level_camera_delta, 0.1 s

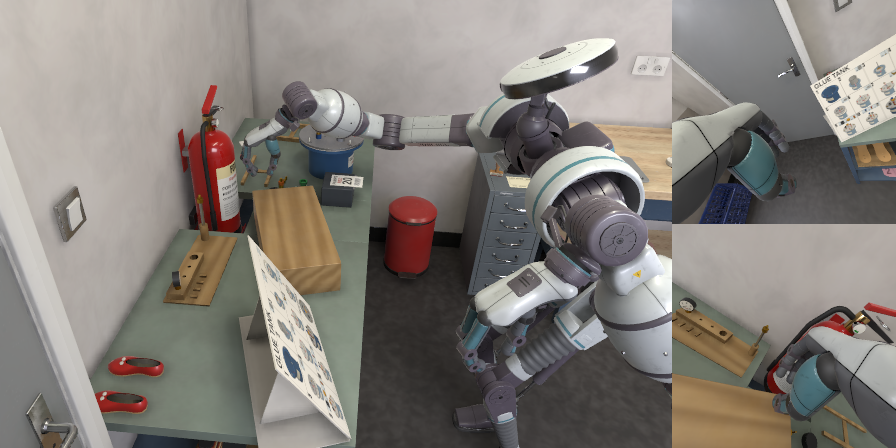R -207 784 1452, -1 100 0, -100 -1 8, 28, tips 21 34 153, 34 82 155, 9 83 155. L 262 623 579, 0 100 0, 95 0 33, 40, tips 21 -27 153, 30 -88 155, 6 -88 154. Base. Camera 1006, 2 56 83, 100 -3 0

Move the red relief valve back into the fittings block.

R529487550500510500501t500500500i500500500m500500500 L500500500500500500501t500500500i500500500 B500500500
